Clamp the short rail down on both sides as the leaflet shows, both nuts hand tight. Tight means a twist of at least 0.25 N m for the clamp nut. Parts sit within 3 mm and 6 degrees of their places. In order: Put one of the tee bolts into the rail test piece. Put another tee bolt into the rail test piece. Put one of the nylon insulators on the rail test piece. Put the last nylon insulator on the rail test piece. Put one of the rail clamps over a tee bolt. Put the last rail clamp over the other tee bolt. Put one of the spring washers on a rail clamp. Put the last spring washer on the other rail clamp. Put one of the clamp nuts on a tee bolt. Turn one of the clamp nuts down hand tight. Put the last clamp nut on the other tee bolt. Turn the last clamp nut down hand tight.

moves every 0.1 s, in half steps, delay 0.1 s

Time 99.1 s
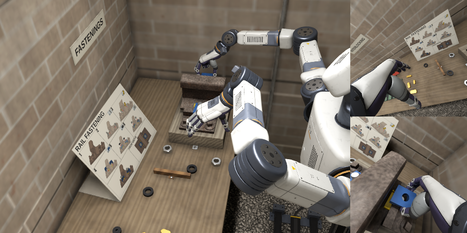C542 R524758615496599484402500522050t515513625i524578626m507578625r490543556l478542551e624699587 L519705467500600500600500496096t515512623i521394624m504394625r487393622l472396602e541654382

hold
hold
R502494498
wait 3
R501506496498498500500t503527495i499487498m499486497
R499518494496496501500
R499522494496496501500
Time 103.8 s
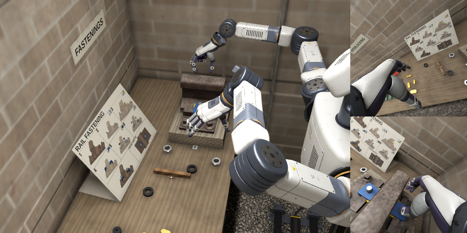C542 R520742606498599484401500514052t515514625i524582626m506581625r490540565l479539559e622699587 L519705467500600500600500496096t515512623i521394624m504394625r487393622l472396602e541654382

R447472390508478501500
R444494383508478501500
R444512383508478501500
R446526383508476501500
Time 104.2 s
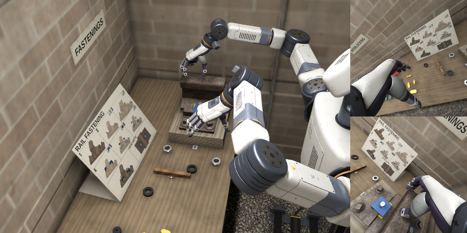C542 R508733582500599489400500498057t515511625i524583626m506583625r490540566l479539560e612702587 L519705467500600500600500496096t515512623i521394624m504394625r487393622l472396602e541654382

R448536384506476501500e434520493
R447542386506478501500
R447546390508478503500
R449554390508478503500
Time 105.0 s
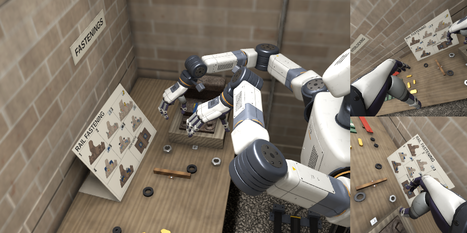C542 R486751537500600500406500466058t515511625i524583626m506583625r490540566l479539560e582714580 L519705467500600500600500496096t515512623i521394624m504394625r487393622l472396602e541654382

R452566396506480503500e428532452
R454568399505480505500
R454568399505480505500
R454568399505480505500
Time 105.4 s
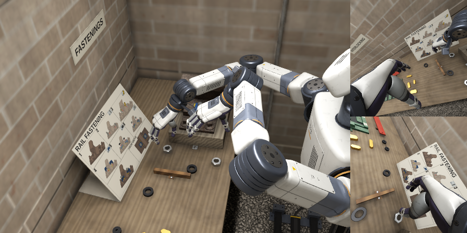C542 R476765515498600505412500453058t515511625i524583626m506583625r490540566l479539560e566720570 L519705467500600500600500496096t515512623i521394624m504394625r487393622l472396602e541654382

R456570399505480505500
R455568401505480505500
R458564407505482505500
R466552425505486505500e459520434
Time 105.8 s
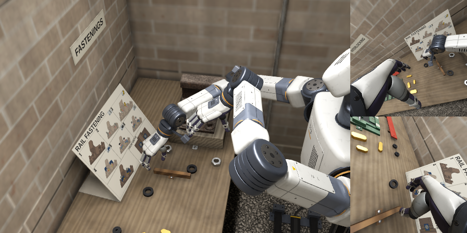C542 R466779495494600508419500441058t515511625i524583626m506583625r490540566l479539560e553729555 L519705467500600500600500496096t515512623i521394624m504394625r487393622l472396602e541654382

R474540440503488505500e469514445
R481524461501492504500e481508463
R489518476
R493510489500498502500
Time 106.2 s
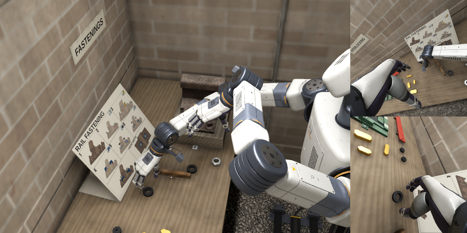C542 R460788481491599510425500434058t515511625i524583626m506583625r490540566l479539560e546732543 L519705467500600500600500496096t515512623i521394624m504394625r487393622l472396602e541654382

R497506492
hold
hold
hold
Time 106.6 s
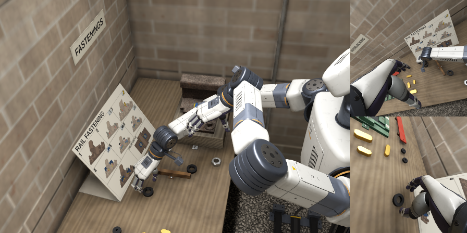C542 R459790479491599510426500433058t515511625i524583626m506583625r490540566l479539560e545733541 L519705467500600500600500496096t515512623i521394624m504394625r487393622l472396602e541654382

hold
R500518502
R500536502502498500500
R500546500
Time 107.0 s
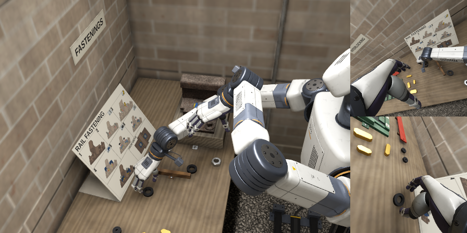C542 R459792480491599510426500433058t515511625i524583626m506583625r490540566l479539560e545733541 L519705467500600500600500496096t515512623i521394624m504394625r487393622l472396602e541654382

R498540500t500506500i500495500m500494500
R500534500t500512500i500489500m500488500
R500522500i500489500m500489500
R502512500t500505499i500497499m500497499l500500499
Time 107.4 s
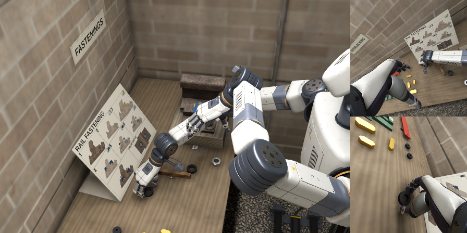C542 R458800480490599511426500432041t515518625i524575626m506575625r490540566l479539560e546737539 L519705467500600500600500496096t515512623i521394624m504394625r487393622l472396602e541654382

Rt501512497i499495498m500495498r500500498l500500498
R500504500t502520495i499491498m500492497r500500497l501500497
Rt502520495i499490498m500491497r500500497
Ri499489498m499490497r500500497l501501497
Rr500500497
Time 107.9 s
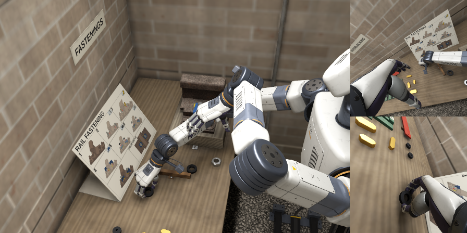C542 R458800480490599511426500432036t515522624i524574625m507573624r491540563l479539557e546738538 L519705467500600500600500496096t515512623i521394624m504394625r487393622l472396602e541654382

Rm500490498r500500497l500500498
Rm500491498r500500497l500500498
hold
R503492506500502500500t501520495r499501498l500501498
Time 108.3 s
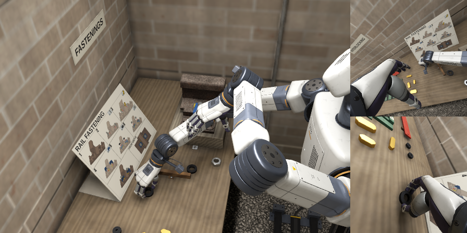C542 R458800480490599511426500432036t515522624i524574625m506572625r491540559l479540554e546738538 L519705467500600500600500496096t515512623i521394624m504394625r487393622l472396602e541654382

R510474516
R519452535500506500500
R536436562500510500500t501519495r500501499l500501499
R549430584500514500500
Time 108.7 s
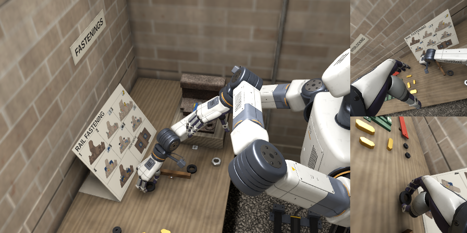C542 R460796483490599511425500434036t515522624i524574625m506572625r490540558l479540552e548736543 L519705467500600500600500496096t515512623i521394624m504394625r487393622l472396602e541654382

R554430592500516500500e556460593
R555434595500516500500t502518496r500501499l500501499e561456587
R557440597500514498500
R557442597498514498500
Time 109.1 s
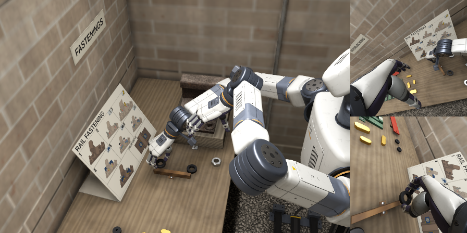C542 R473780504491599512417499444036t515522624i524574625m506572625r490542557l478542551e559728561 L519705467500600500600500496096t515512623i521394624m504394625r487393622l472396602e541654382

R557442599498516498500r500502499
R559444599500516498500
R559444601500516498500
R559446601500516500500t501518496i499491499m500492498
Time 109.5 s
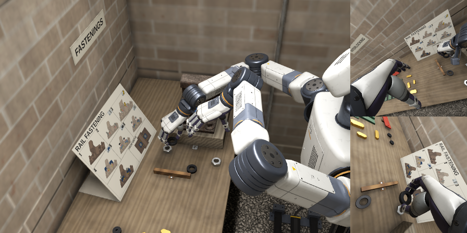C542 R484770521493599512412500452036t515522624i524573625m506572625r490543556l478542551e575721575 L519705467500600500600500496096t515512623i521394624m504394625r487393622l472396602e541654382

R559450601500518500500
R560456603500518498500t501517496
R562464604500516498500
R562478604500516500500t501516496
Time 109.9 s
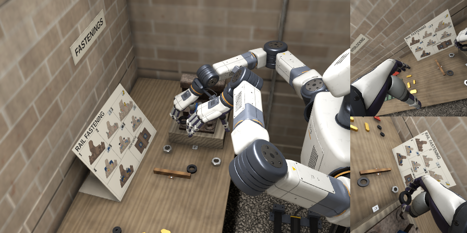C542 R498759545495599513407500464036t515522624i524574625m506572625r490543556l478542551e594712584 L519705467500600500600500496096t515512623i521394624m504394625r487393622l472396602e541654382

R561488601500516500500t501515497m500493498
R552498590500514500500
R540504572500512498500i499492498
R529506551500510498500t501515497
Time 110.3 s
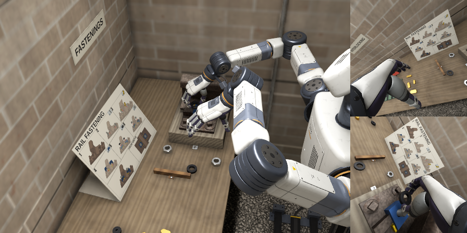C542 R510757565496599514403499474036t515522624i524573625m506572625r490543556l478542551e613704587 L519705467500600500600500496096t515512623i521394624m504394625r487393622l472396602e541654382

R518506533
R512504518500504500500
R507502511
R503502506t501516497i499491499m500492498
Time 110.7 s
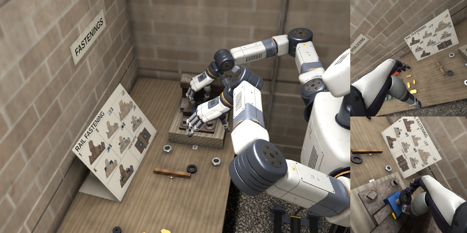C542 R514758571497599514402500479036t515521624i524573625m506572625r490543556l478542551e619701587 L519705467500600500600500496096t515512623i521394624m504394625r487393622l472396602e541654382

hold
R500500500
hold
Rt501515497i499493499m500494498
R500500500t501513497m500495498
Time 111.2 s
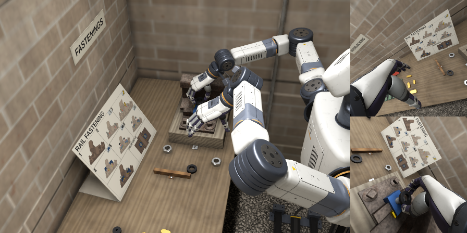C542 R514758572497599514402500479036t515521624i524573626m506572625r490543556l478542551e619700587 L519705467500600500600500496096t515512623i521394624m504394625r487393622l472396602e541654382

R501508504t501512498i499494499
R501516508
R501518506
R500518502
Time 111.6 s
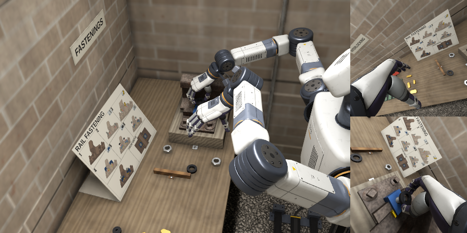C542 R514759572497599514402500479037t515521624i523574626m506572625r490543556l478542551e619700587 L519705467500600500600500496096t515512623i521394624m504394625r487393622l472396602e541654382

R500522500
R500526500
R500526500
R500524500
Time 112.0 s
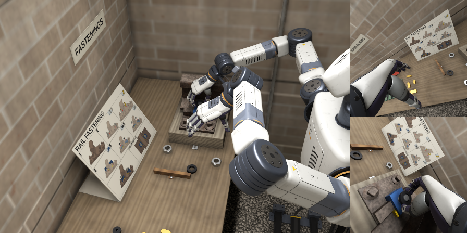C542 R514764573497599514402500479037t515521624i523573626m506572625r490543556l478542551e618701587 L519705467500600500600500496096t515512623i521394624m504394625r487393622l472396602e541654382

R500518500
R500512500t501510498i500495499m500496499
R500506500t500503500i500498500m500499500
Rt500499500i500501500m500501500
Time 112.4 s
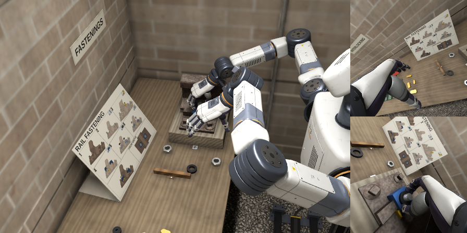C542 R514768573497599514402500479037t515521624i524573626m506572625r490543556l478542551e618701587 L519705467500600500600500496096t515512623i521394624m504394625r487393622l472396602e541654382

Rt500497500i500504500m500503500
Rt500495500i500506500m500505500
Rt500492500i500508500m500508500r500498504l500498503
Rt500495500i500508500m500505500l500499503
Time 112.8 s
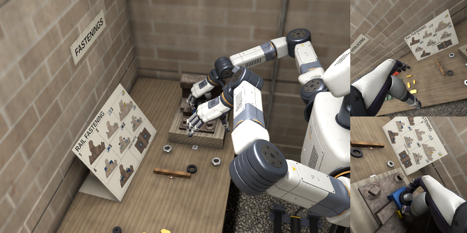C542 R515768573497599514402500479041t515518625i524575625m506575625r490543556l478542551e618701587 L519705467500600500600500496096t515512623i521394624m504394625r487393622l472396602e541654382

Ri500507500r500498507l501498506
Rr500499504l500499504
Ri500499500r500500504l500500503
Ri500497500r500500502l500500502
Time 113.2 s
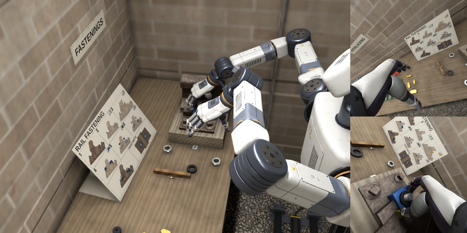C542 R515769573497599514402500479055t515513625i524584625m506581625r490541562l478540556e618701587 L519705467500600500600500496096t515512623i521394624m504394625r487393622l472396602e541654382

Ri500497500r500500502
Ri500498500r500500502
Rl501500501
R499492494r500499501
R498480486500502502500l500499501
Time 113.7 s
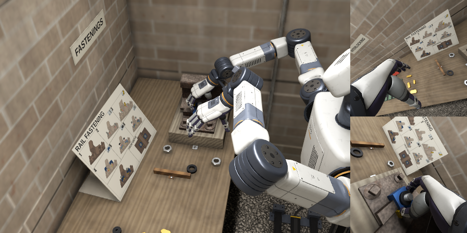C542 R515769573497599514402500479053t515512625i523581625m506581625r490541566l478540559e618701587 L519705467500600500600500496096t515512623i521394624m504394625r487393622l472396602e541654382

R493476463496508499500t500498500i500502500m500503500
R489484434492514499500
R483498407490518499500
R481510390488522498500
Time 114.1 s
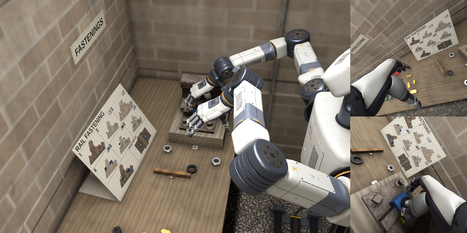C542 R513765565498599511401499484056t515511625i524582625m507583625r490540566l478539560e616702587 L519705467500600500600500496096t515512623i521394624m504394625r487393622l472396602e541654382

R480520382486524498500
R481526378486524498500e423540489
R480532384488524500500
R480540386488524500500
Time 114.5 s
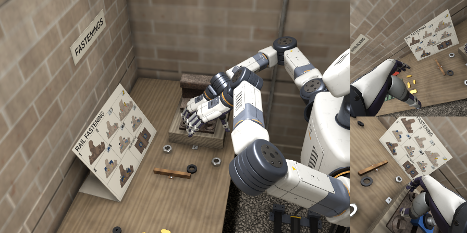C542 R509769541500600502400500500057t515511625i524583625m507583625r490540566l478539560e603710586 L519705467500600500600500496096t515512623i521394624m504394625r487393622l472396602e541654382

R485556393488522500500
R485564405488518500500
R488564424490516501500
R492554444494512501500
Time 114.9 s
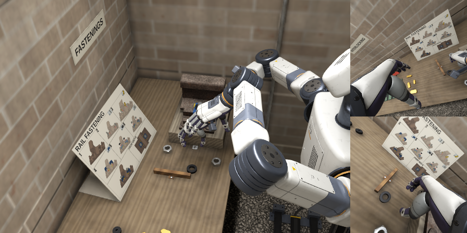C542 R505779519499600494401500515057t515511625i524583625m507583625r490540566l478539560e586722580 L519705467500600500600500496096t515512623i521394624m504394625r487393622l472396602e541654382

R495542463496508501500
R497528477498504502500
R500518488
R499510492500502500500
